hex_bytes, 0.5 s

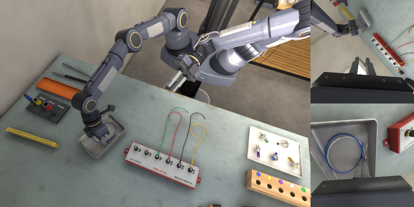R -188 740 213, 16 91 -38, 70 -38 -61, 0. L 97 535 382, -62 33 -71, 66 71 -25, 20. Camera 1623, 5 87 49, 100 -6 0

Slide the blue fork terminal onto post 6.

83785F5CA7D38077EBFE6800800800800800800D21
